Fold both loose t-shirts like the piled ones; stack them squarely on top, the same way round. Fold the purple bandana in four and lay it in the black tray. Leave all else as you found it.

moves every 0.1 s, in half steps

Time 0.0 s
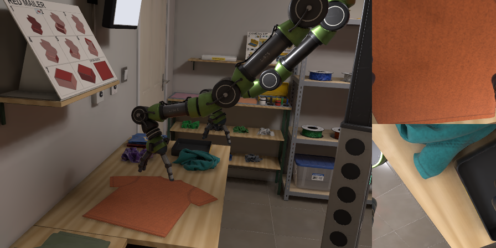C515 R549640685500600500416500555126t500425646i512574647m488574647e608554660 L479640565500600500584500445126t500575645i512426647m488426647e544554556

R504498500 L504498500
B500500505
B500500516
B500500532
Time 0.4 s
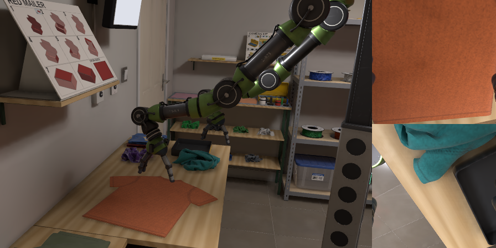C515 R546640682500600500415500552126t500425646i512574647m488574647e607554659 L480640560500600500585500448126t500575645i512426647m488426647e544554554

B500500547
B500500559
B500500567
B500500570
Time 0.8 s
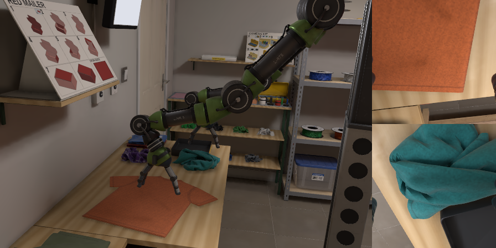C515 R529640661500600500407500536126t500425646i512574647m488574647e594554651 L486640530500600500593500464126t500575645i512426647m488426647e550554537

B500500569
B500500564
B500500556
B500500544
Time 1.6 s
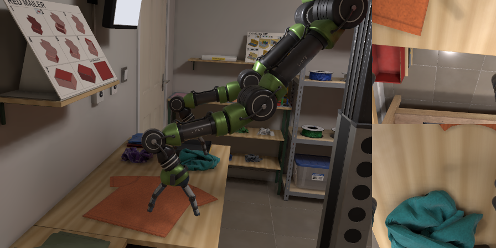C515 R513639632500600500401500515126t500425646i512574647m488574647e577554635 L499639495500600500599500485126t500575645i512426647m488426647e562554513

B511526499
B515537500
B518546500
R498498490 B520552500
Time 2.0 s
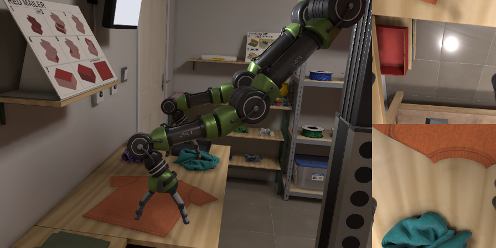C515 R504640617500600500401500515126t500425646i512574647m488574647e569553621 L490639479500600500599500485126t500575645i512426647m488426647e553553500

B522556500
B523559500
B522558499
B521555499
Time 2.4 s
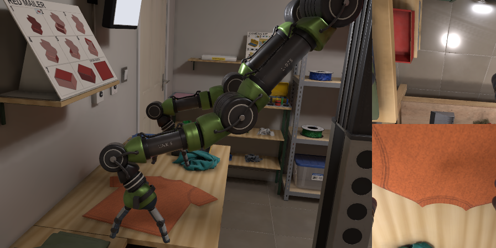C515 R490640593500600500401500515126t500425646i512574647m488574647e556554598 L476640456500600500599500485126t500575645i512426647m488426647e541554477

B520551500
B518545500
B514536500
B510526500
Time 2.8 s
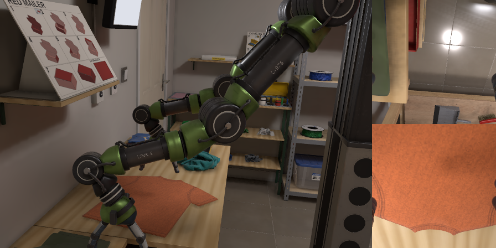C515 R480640576500600501401500515126t500425646i512574647m488574647e546554580 L466640438500600500599500485126t500575645i512426647m488426647e530554459

B506515500
hold
hold
hold
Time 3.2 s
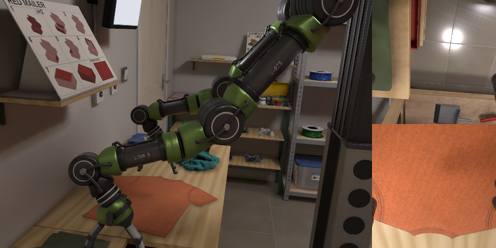C515 R480640575500600500401500515126t500425646i512574647m488574647e544554577 L466639438500600500599500485126t500575645i512426647m488426647e529554456

hold
hold
hold
hold
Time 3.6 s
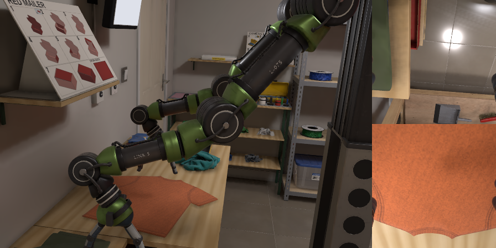C515 R479640574500600500401500515126t500425646i512574647m488574647e543553577 L465640437500600500599500485126t500575645i512426647m488426647e528554455

hold
hold
R506498504500504502500t500502500i500498500m500498500 L506496506500496502500t500497500i500503500m500503500
R506498502500508506500t500511500i500489500m500489500 L506496508500492506500t500489500i500511500m500511500
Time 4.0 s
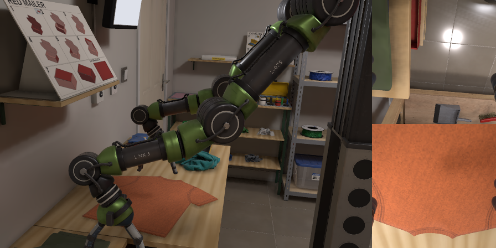C515 R480640575500600500401500516126t500427646i512572647m488572647e544554577 L465639437500600500599500486126t500573646i512428647m488428647e528554455

R506500500502516510500t500512500i500488500m500488500 L506496512502486510500t500488500i500512500m500512500
R510498500502522514500t500511499i500489499m500489499 L506496518504482514500t500489500i500511500m500511500
R516496502500530518500t500510499i500490499m500490499 L507496524506476516500t500489500i500511500m500511500
R520494505499534520500t500511500i500489500m500489500 L509496528505472520500t500489500i500511500m500511500
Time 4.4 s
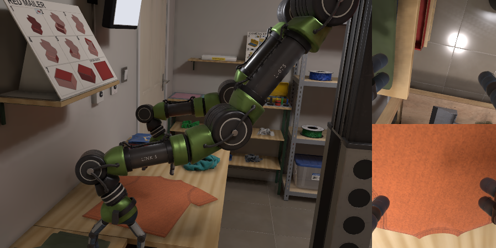C515 R480640575494600501404494526100t500440645i512558647m488558647e551559577 L466639439494600501600506494101t500560646i512442647m488442647e534558456

R522494505497538522500t500512500i500488500m500488500 L509494532505468520500t500489500i500511500m500511500
R522494503497540522500t500512500i500488500m500488500 L511492534507466520500t500489500i500511500m500511500
R522494501495540520500t500512500i500488500m500488500 L509492536510466516500t500489500i500511500m500511500
R522492501494542518500t500512500i500488500m500488500 L509492536510466514500t500489500i500511500m500511500
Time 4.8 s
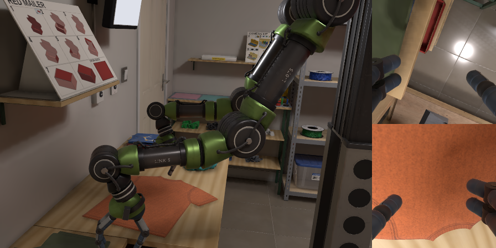C515 R483639575482598503414482548068t500457645i512542647m488542647e563566578 L467638445482598503597518515070t500544646i512457647m488457647e542563458

R524492503494542514500t500512500i500488500m500488500 L509492538510464512500t500489500i500512500m500512500
R524492503492542512500t500512500i500488500m500488500 L509492538510464510500t500488500i500512500m500512500
R526494503492542508500t500502500i500498500m500498500 L511492540510462506500i500508500m500508500
R526492501490544506500t500509498i500493499m500493499 L511492540510462502500t500493498i500505499m500505499
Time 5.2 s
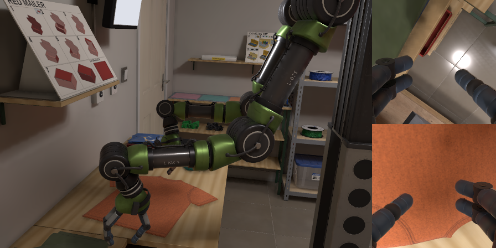C515 R487638575477597504428480567047t500467646i512532647m488532647e572570578 L468637451476597503591521535045t500531646i512469647m488469647e548567460

R528492501490544504500t500502500i500498500m500498500 L513490542510462500500t500496500i500503500m500503500
R528492501488544502500t500509498i500493499m500493499 L515490542510462498500t500494499i500505499m500505499
R530490501488544500500t500501501i500498501m500498501 L517488542510460496500t500487497i500510498m500510498
R532490501488544500500t500505499i500496499m500496499 L519488543510460496500t500498500i500502500m500502500
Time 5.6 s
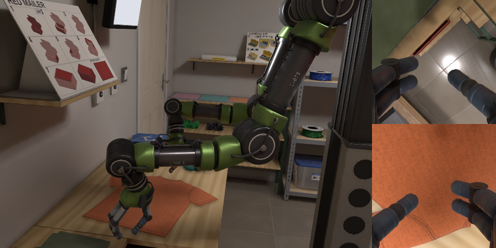C515 R491636575477597504447484583036t500474645i512527646m488527646e580572579 L470636458477597503582518554028t500522644i512476645m488476645e552568461

R534488499488544500500t500512497i500490498m500490498 L521488543510460496500t500504501
R536488499488544500500t500499501i500500501m500500501 L523488543510460496500
R536488499490544498500t500495502i500503501m500503501 L525488543510460496500
R536488499490542498500 L525486543510460494500
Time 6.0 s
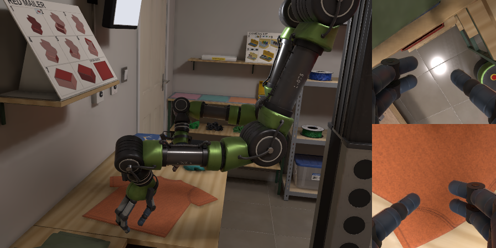C515 R496635575478598503469490594033t500475645i512525647m488525647e588574578 L473634465478598503569513572037t500528645i512474646m488474646e558570463

R536486499490542498500 L525486545508460494500
R536486499490544498500 L523486545508460494500
R536484499490544498500 L525486545508460494500
R538484499490544498500 L523484543508460496500
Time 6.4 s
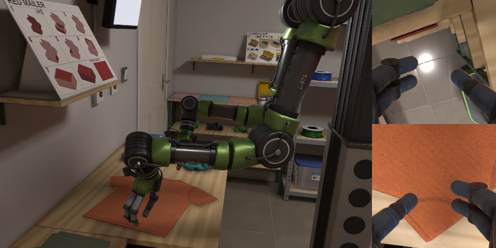C515 R502632575481598503492495600036t500473646i512526647m488526647e595575577 L476632471481598502551508585037t500528645i512474646m488474646e563572464

R538484499490544498500 L523484543508460496500
R538484499490544498500 L521482543508460496500
R536482497490544498500 L521482543508462494500
R536480497492544498500 L519480543506462494500
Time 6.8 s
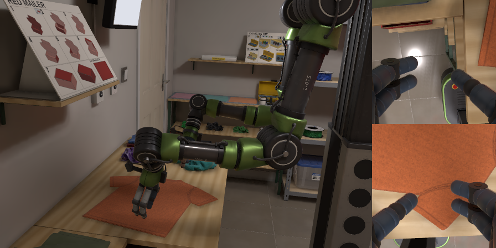C515 R507630575483598502516501599036t500473646i512527647m488526647e604575576 L479630478483599502532503595037t500528645i512474646m488474646e569573466

R536480499492544496500 L517480542506462494500
R536478499492544496500 L517478540506460496500
R536476499492544496500 L517476540506460496500
R538476497492544496500 L517474540506462496500
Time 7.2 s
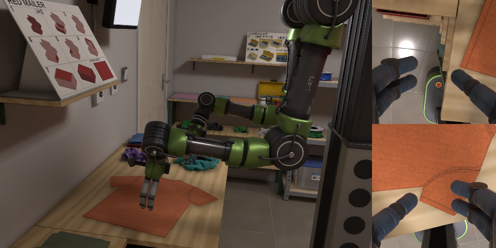C515 R513627575486599502539504592036t500473646i512527647m488526647e612575575 L482626485485599502511500599037t500528645i512474646m488474646e574574467

R538474497494544496500 L517472540506462494500
R536472497494544496500 L517472542504462494500
R536470499494544496500 L517470540504462494500
R536468499494544496500 L517470540504462494500
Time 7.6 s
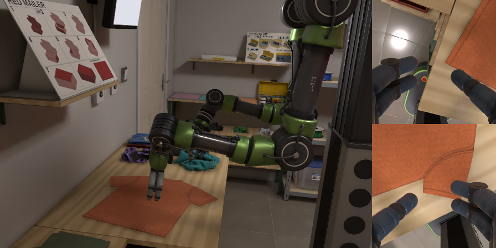C515 R518622574489599502560506580036t500473646i512527647m488527647e619574573 L484622491488599501490498599037t500528645i512474646m488474646e578575467

R538468497494544496500 L515468540504462494500
R538466497494544494500 L515466540504462494500
R538466497494544494500 L515466540502462492500
R538464497496544494500 L515464540502462492500
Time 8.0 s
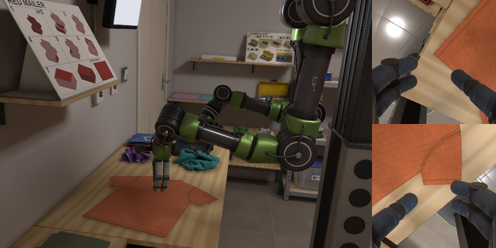C515 R524617574492600501577506563036t500473646i512527647m488527647e626572573 L486617497492600501470497595037t500528645i512474646m488474646e581575468

R538464497496544494500 L513462540502462494500
R538462497496546494500 L515462540502462494500
R538460497496546494500 L513460540502462494500
R538460497498544494500 L513460538502464492500
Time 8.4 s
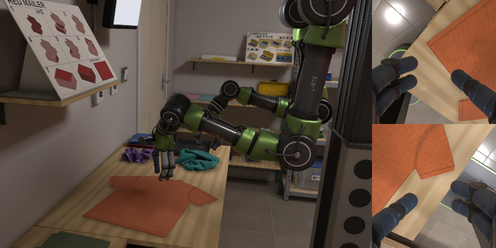C515 R530611574496600500591504542036t500473646i512527647m488527647e633570573 L488611504496600500450497587037t500528645i512474646m488474646e582575468

R536462497498540494500 L511460536500466494500
R532466497498536494500 L511464532500470494500
R526472499498530494500 L509470526500476496500
R520478499500522496500 L507478520500482496500
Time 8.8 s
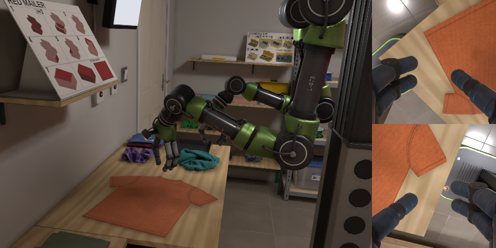C515 R535606573499600500597501524036t500473646i512527647m488527647e637569575 L490606509499600500437499578037t500528645i512474646m488474646e580575469

R514486498500514498500 L506486512500488498500
hold
hold
hold
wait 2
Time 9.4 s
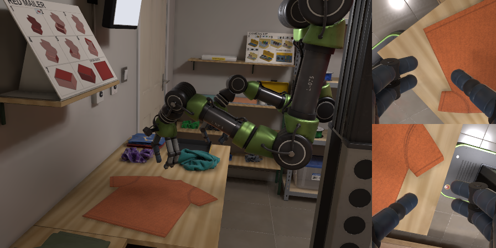C515 R536605573499600500598501519036t500473646i512527647m488527647e638569576 L490605510500600500434500575037t500528645i512474646m488474646e580575469

hold
L504498500
R504498500 L504498498
hold
L504498498
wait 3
R502502498 L502502500
R502508498e498510502 L502508500e498510500
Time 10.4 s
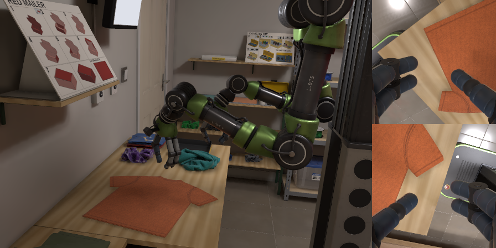C515 R536605573499600500598501519036t500473646i512527647m488527647e638569576 L490605510500600500434500575037t500528645i512474646m488474646e580575469

R502520498e498522500 L502520500e498522500
R502534500e498536500 L502534500e498536500
R502546500e498548500 L502546500e498546500
R502560500e500554500 L502558500e500554500
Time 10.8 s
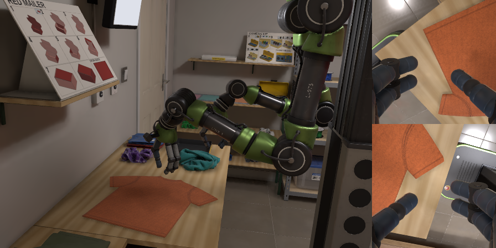C515 R536611573500600500598501519036t500473646i512527647m488527647e638573576 L490610510500600500434500575037t500528645i512474646m488474646e580579469

R502568500e502558500 L502566498e502558500
R504568498e502558500 L502568498e502560500
R504564498e500560500 L502564498e500560500
R502562498500500500500e500560500 L502564500500500500500e500560500
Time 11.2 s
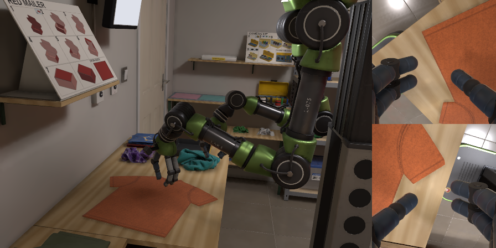C515 R536622573500600500598500519036t500473646i512527647m488527647e638582576 L490621510500600500434500575037t500528645i512474646m488474646e580588469

R502558500e498560500 L502558500e500558500
R502556500e498558500 L502558500e500558500
R502556500e500558500 L502556500e500558500
R502556500e498558500 L502556500e500558500
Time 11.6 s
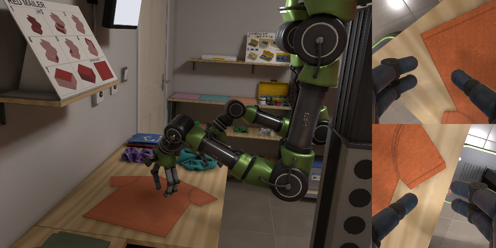C515 R536631573500600500598500519036t500473646i512527647m488527647e638591576 L490631510500600500434500575037t500528645i512474646m488474646e580598469

R502556500e500558500 L502556500e500558500
R502558500e500558500 L502556498e500558500
R502558500e500558500 L502556498e500558500
R502556500e500558500 L502556498e500558500
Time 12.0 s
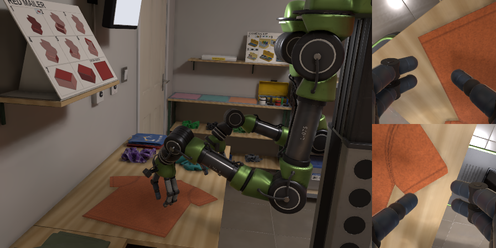C515 R536640573500600500598500519036t500473646i512527647m488527647e638600576 L490640510500600500434500575037t500528645i512474646m488474646e580607469

R502554498e498558500 L502556500e500558500
R502554498e498558500 L502556500e500558500
R502556498e498558500 L502554500e500558500
R502558500e500558500 L502556500e500558500
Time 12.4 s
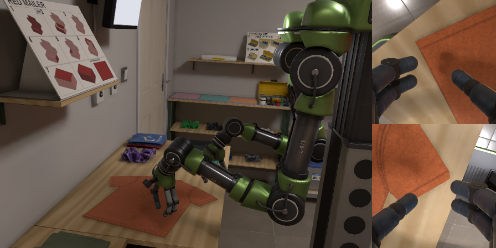C515 R536649573500600500598500519036t500473646i512527647m488527647e638610576 L490649510500600500434500575037t500528645i512474646m488474646e580616469

R502556500e500558500 L502554500e500558500
R502552500e498558500 L502552500e498558500
R502544500e496560500 L502544500e496558502
R502532500e496546500 L502532500e496546502
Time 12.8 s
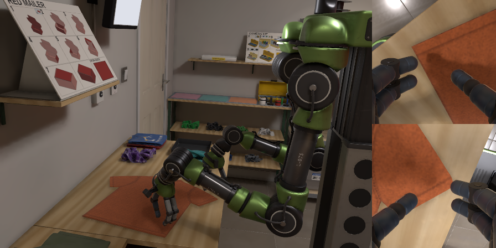C515 R536657573500600500598500519036t500473646i512527647m488527647e638619576 L490657510500600500434500575037t500528645i512474646m488474646e580625469

hold
R502508500 L502508498
hold
hold
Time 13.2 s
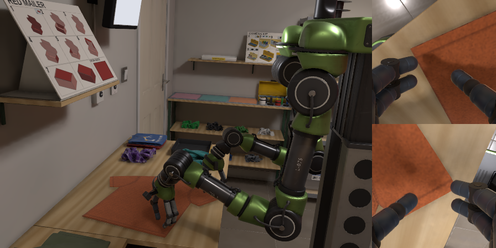C515 R536659573500600500598500519036t500473646i512527647m488527647e638622576 L490658510500600500434500575037t500528645i512474646m488474646e580628469

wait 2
R500504498 L502502500
R500506498 L502506502
R498510498 L500512502
R498514496 L500516502
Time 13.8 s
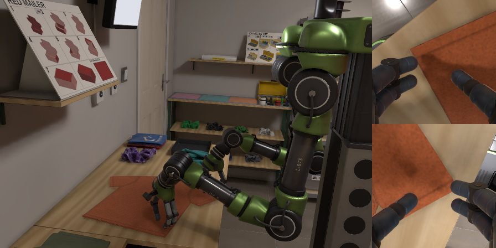C515 R536659573500600500598500519036t500473646i512527647m488527647e638622576 L490659510500600500434500575037t500528645i512474646m488474646e580628469

R496520496 L500520502
R494522496 L500522504
R494522496 L500524504
R496522496 L498522504
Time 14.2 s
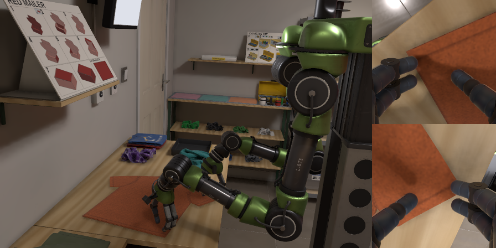C515 R535663572500600500598500519036t500473646i512527647m488527647e637622576 L490663510500600500434500575037t500528645i512474646m488474646e580628469

R496516496 L498518502
R498512496 L500512502
R498508498
L502504500
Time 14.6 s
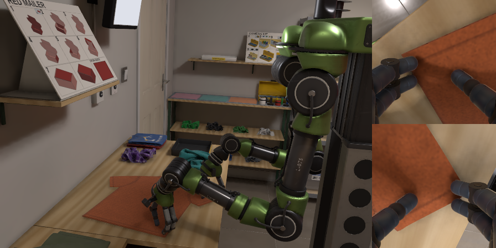C515 R534665572500600500598500519036t500473646i512527647m488527647e637623577 L490665511500600500434500575037t500528645i512474646m488474646e581628469

hold
hold
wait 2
R502500500 L502502500
R502504500 L502504500
